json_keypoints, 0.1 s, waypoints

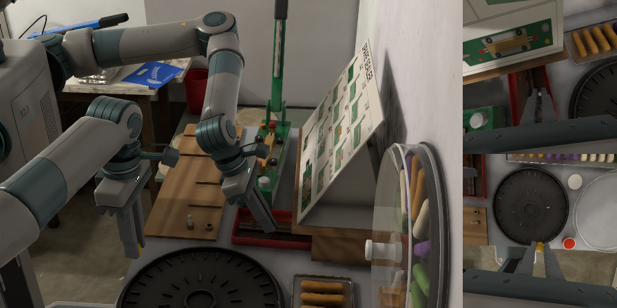R 414 -302 195, 0 0 -100, -12 -99 0, 20. L 644 -42 46, 44 -2 -90, -12 -99 -3, 9. Base. Camera 689 -1047 870, -10 84 -53, 99 10 -3
{"right": {"points": [414.2, -302.7, 315.4, 416.8, -282.7, 195.4, 411.9, -322.1, 195.3]}, "left": {"points": [591.9, -39.4, 153.9, 642.5, -56.3, 45.5, 646.0, -28.0, 46.5]}, "base": [0.0, 0.0, 0.000]}

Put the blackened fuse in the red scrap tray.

{"right": {"points": [415.3, -302.9, 315.5, 416.7, -288.1, 195.5, 413.5, -317.2, 195.5]}, "left": {"points": [592.1, -38.8, 153.9, 642.4, -55.5, 45.4, 645.9, -28.8, 46.2]}, "base": [0.3, 0.2, 0.000]}
